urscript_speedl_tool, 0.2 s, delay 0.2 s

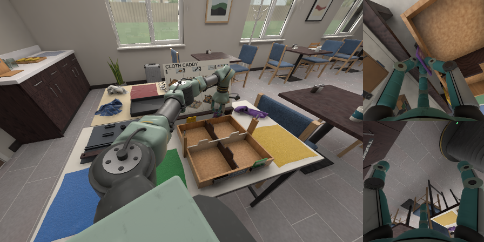R 478 305 -265, 0 100 0, -53 0 85, 142, tips 0 -82 147, 71 41 147, -71 41 147. L 227 460 624, 2 100 -2, 30 -3 -95, 1, tips 0 11 147, 6 -4 146, -6 -4 146. Base. Head 58 40. Camera 546, 0 64 76, 100 0 0

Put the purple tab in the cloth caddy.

speedl(in_tool([0.000, -0.002, 0.001, 0.00, 0.00, 0.00]), a=5) # right
rq_move(0) # right
set_thumb([0.000, 0.000, 0.000]) # right
set_index([0.000, 0.000, 0.000]) # right
set_middle([0.000, 0.000, 0.000]) # right
speedl(in_tool([0.001, 0.003, -0.017, 0.00, 0.00, 0.00]), a=5) # left
rq_move(255) # left
set_thumb([0.000, 0.063, 0.048]) # left
set_index([0.028, -0.057, 0.035]) # left
set_middle([-0.023, -0.057, 0.040]) # left
set_base([0.000, 0.000, 0.00])
set_head([0.00, 0.00])
